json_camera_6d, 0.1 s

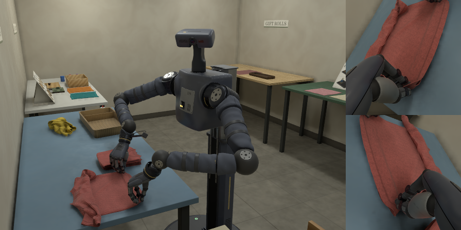R -248 274 1489, 1 96 28, -39 26 -88, 0, tips 14 42 125, 22 46 124, 6 51 126, -12 47 122, -28 49 109. L -136 343 1252, 1 96 29, 95 8 -31, 0, tips 15 -39 126, 21 -52 126, 3 -53 126, -12 -47 122, -28 -49 109. Base. Camera 724, -1 -96 -30
{"right": {"position": [-0.248, 0.274, 1.489], "rotation": [0.920, 0.105, -0.377, -0.391, 0.265, -0.882], "gripper": 0.000, "thumb": [0.014, 0.042, 0.125], "index": [0.022, 0.046, 0.124], "middle": [0.006, 0.051, 0.126], "ring": [-0.012, 0.047, 0.122], "little": [-0.028, 0.049, 0.109]}, "left": {"position": [-0.136, 0.343, 1.252], "rotation": [0.323, -0.278, 0.905, 0.946, 0.084, -0.312], "gripper": 0.000, "thumb": [0.015, -0.039, 0.126], "index": [0.021, -0.052, 0.126], "middle": [0.003, -0.053, 0.126], "ring": [-0.012, -0.047, 0.122], "little": [-0.028, -0.049, 0.109]}, "base": [0.000, 0.000, 0.000]}

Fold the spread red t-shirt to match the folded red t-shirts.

{"right": {"position": [-0.245, 0.266, 1.489], "rotation": [0.920, 0.105, -0.377, -0.391, 0.265, -0.882], "gripper": 0.000, "thumb": [0.020, 0.081, 0.102], "index": [0.018, 0.026, 0.114], "middle": [0.005, 0.037, 0.119], "ring": [-0.012, 0.048, 0.122], "little": [-0.028, 0.049, 0.109]}, "left": {"position": [-0.133, 0.335, 1.252], "rotation": [0.324, -0.278, 0.904, 0.946, 0.084, -0.313], "gripper": 0.000, "thumb": [0.021, -0.082, 0.102], "index": [0.019, -0.028, 0.114], "middle": [0.005, -0.041, 0.120], "ring": [-0.012, -0.048, 0.122], "little": [-0.028, -0.050, 0.109]}, "base": [0.000, 0.000, 0.000]}
